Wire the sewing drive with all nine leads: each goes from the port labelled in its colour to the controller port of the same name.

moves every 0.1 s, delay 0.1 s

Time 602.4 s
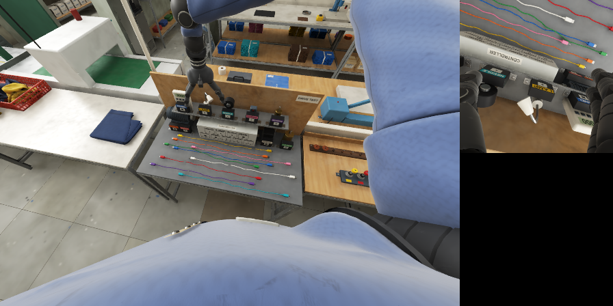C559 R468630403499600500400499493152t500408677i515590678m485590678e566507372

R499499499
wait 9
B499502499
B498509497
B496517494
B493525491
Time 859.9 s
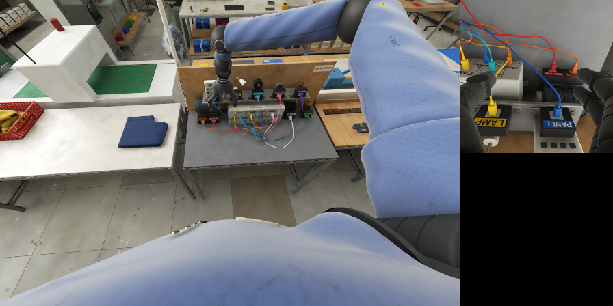C559 R490658426495599512400496491117t500429677i515569678m485569678e586538375

R527502479502500500500e532499491
R527502479503500499500
R527502480503501499500
R528504480502501500500
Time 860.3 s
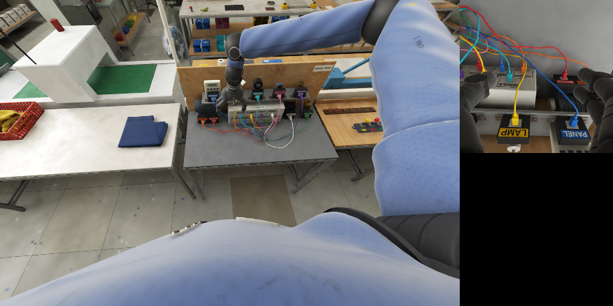C559 R502660417496598517400497491118t500429677i515570678m485569678e601538371

R528505480502500500500
R528504480503500499500
R527504480503501499500e527502488
R527504480503501500500e529501486
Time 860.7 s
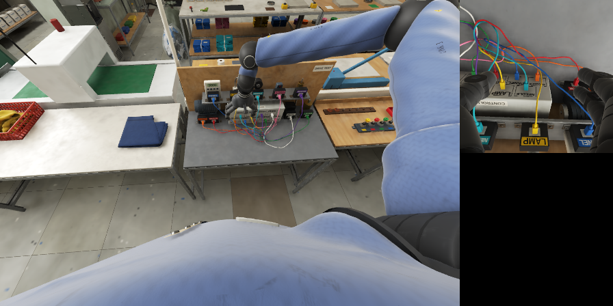C559 R515662409496598522400498492118t500429677i515570678m485569678e614539366

R526504479503500500500
R526505478502500499500
R526504478502501499500e530514483
R525503477503501500500
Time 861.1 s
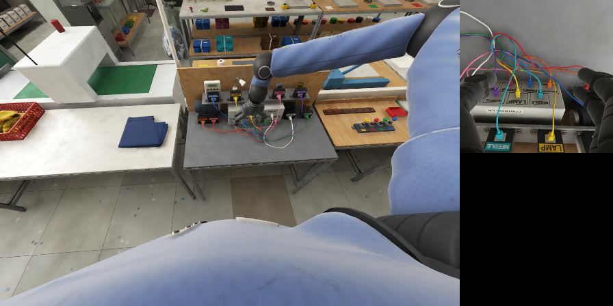C559 R528665400497597526400498493118t500429677i515570678m485569678e627540359

R524503475503500500500
R523501474503500499500
R521500473503501499500
R519499472503501500500
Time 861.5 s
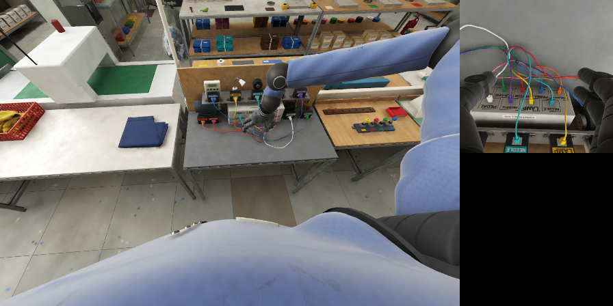C559 R539666390497595531400499493118t500429677i515570678m485569678e639544351

R516498471503500500500e522501483
R514496471503500499500
R509495476502501499500
R505496483
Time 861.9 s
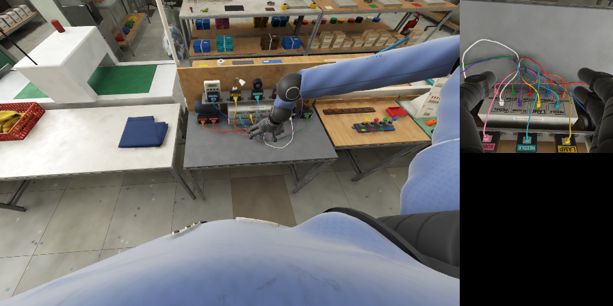C559 R546665378497594535400499494118t500429677i515570678m485569678e648545345

R502498491
hold
hold
hold
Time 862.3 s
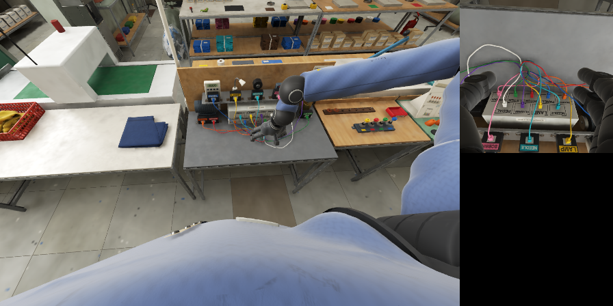C559 R547665375498593535400500495118t500429677i515570678m485569678e649545343

hold
hold
hold
hold
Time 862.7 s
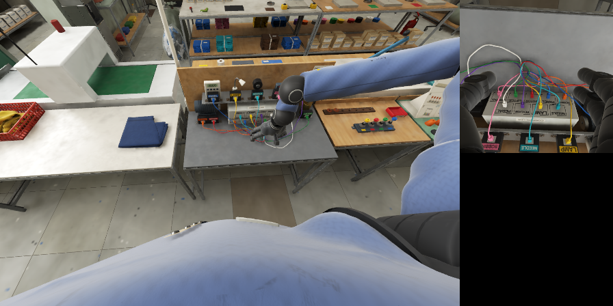C559 R547665375498594535400500495118t500429677i515570678m485569678e649545343

hold
hold
hold
hold
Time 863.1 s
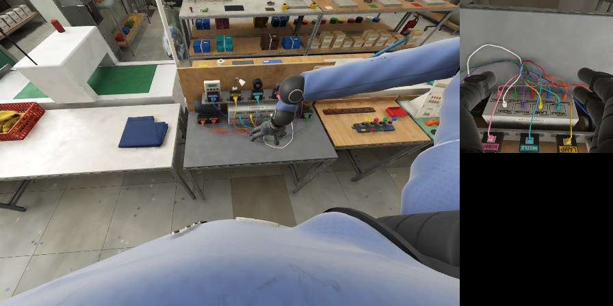C559 R547665375498594535400500495118t500429677i515570678m485569678e649545343

done
